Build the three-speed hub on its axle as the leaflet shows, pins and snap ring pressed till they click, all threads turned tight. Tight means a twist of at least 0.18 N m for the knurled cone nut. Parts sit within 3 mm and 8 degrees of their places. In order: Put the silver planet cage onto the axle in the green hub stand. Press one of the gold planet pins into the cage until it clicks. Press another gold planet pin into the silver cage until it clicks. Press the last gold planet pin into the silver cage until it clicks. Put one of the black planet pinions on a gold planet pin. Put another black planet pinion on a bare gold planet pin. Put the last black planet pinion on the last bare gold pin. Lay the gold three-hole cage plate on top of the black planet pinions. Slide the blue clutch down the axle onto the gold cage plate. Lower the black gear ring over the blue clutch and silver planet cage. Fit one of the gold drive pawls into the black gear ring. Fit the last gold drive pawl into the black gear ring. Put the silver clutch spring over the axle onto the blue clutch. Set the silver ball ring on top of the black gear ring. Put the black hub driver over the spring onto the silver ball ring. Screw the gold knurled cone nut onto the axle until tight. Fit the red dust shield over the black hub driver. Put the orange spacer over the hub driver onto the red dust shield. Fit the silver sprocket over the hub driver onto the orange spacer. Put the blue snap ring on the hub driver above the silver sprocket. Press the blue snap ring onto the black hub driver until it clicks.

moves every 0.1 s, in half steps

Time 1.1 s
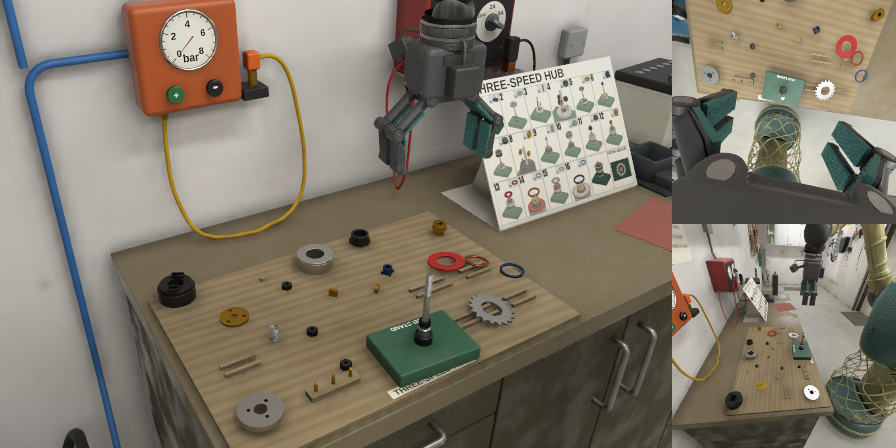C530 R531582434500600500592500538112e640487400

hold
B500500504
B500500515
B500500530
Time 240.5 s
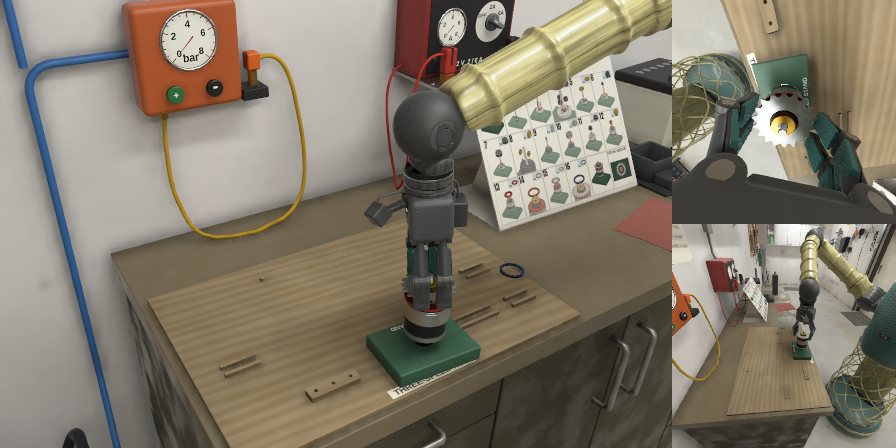C530 R532628432508600499502501600072e635525461

R501512498e494504502
Re496502501
hold
hold
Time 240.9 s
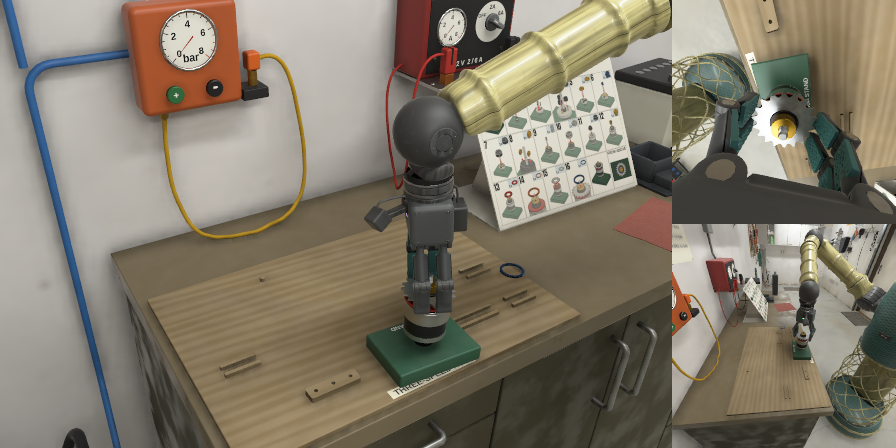C530 R532629431508600499502501600072e634526462

hold
R500504500
R500508500
hold
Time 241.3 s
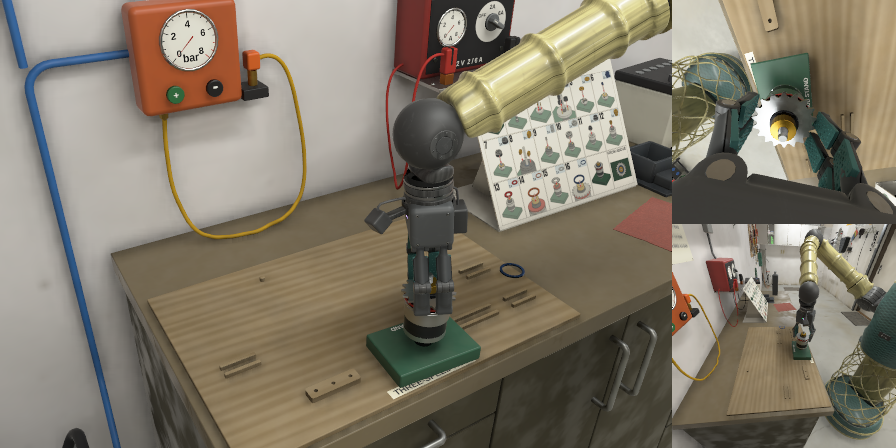C530 R532630432508600499502501600072e634526462

hold
R499502498500500500513
hold
hold
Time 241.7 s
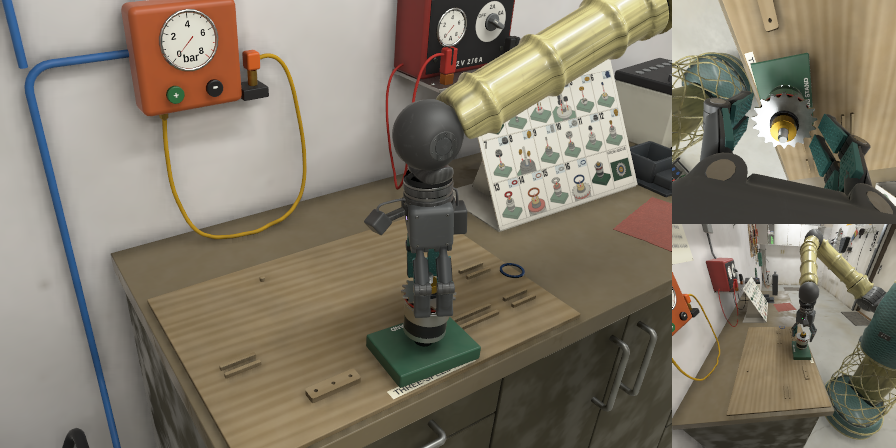C530 R532631431508600499502501600085e633526462

hold
hold
hold
R501476502
R503450503e523488492
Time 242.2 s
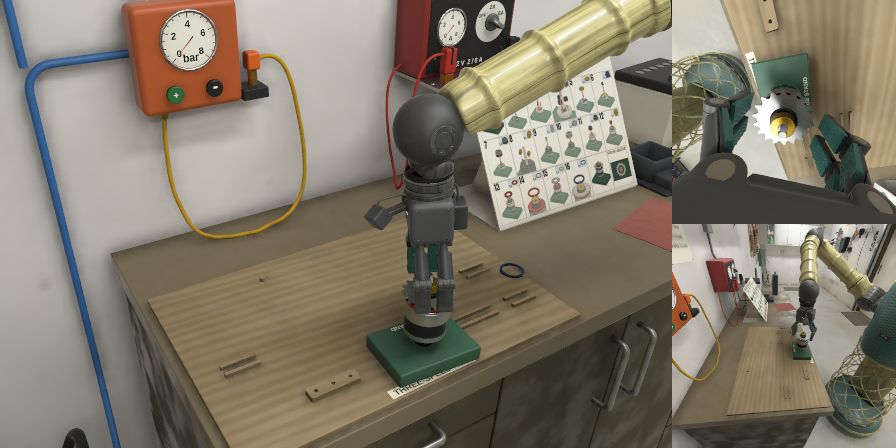C530 R532627432508600499501501600085e634526462

R509436510e535490493
R518440520500500500472e543494497
R530456535501502502500e556504501
R542474547e566516507
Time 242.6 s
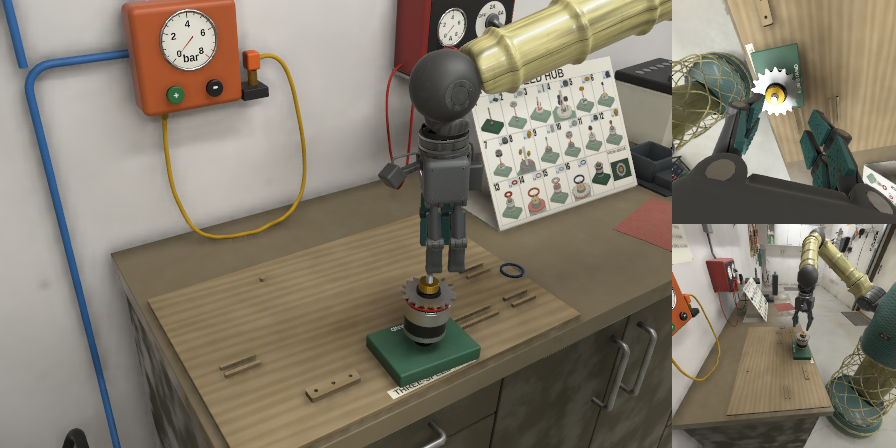C530 R537616437507600499502501600057e644525461

R551494559501502502500e573530511
R557510565501502502500e576540515
R559530567501502502500e576550519
R559546567502502501500e571556518
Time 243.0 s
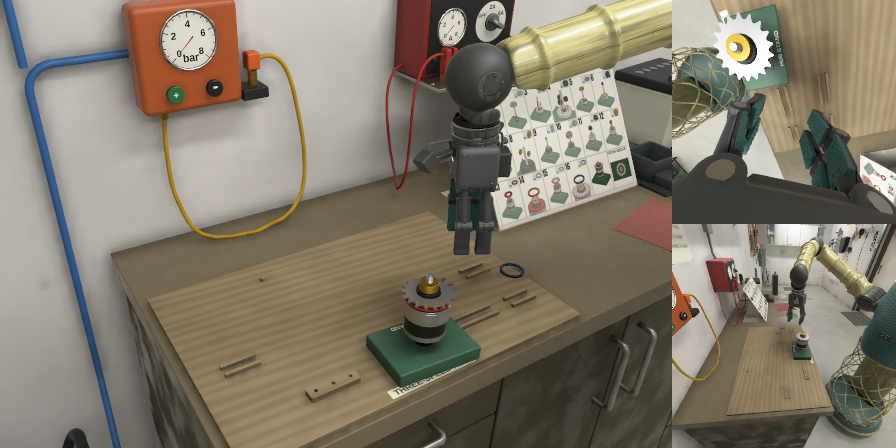C530 R550620452505600499504501600057e661533464

R558554567502502501500e571560516
R558554567502502501500e570564514
R558554567502502501500
R558558567501502502500
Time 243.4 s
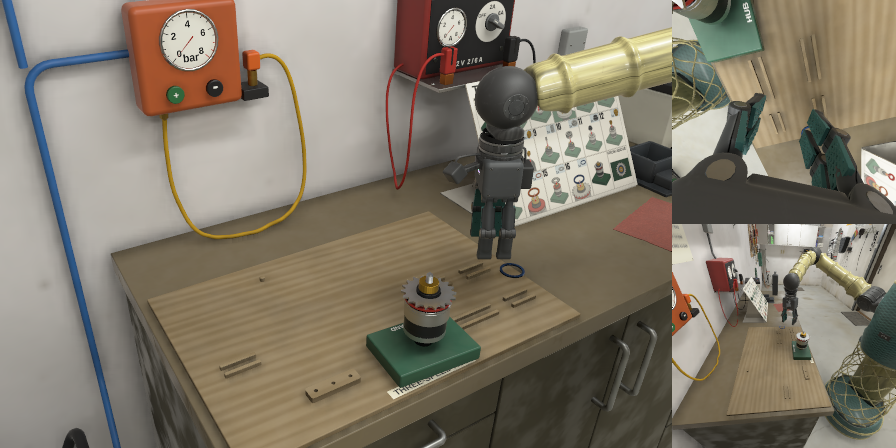C530 R563632466503600499505501600057e677547467

R556558563501504502500
R553556560502504501500e561572504
R548550553502502501500e552568502
R542546547502500501500e545556498
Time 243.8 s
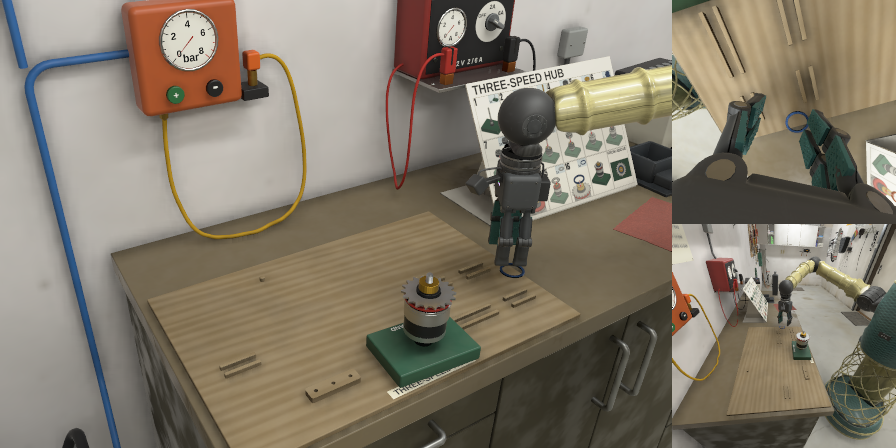C530 R573642477501600499507501600057e690563467

R531538539502500501500
R524532529
R517530518502502499500
R509530510
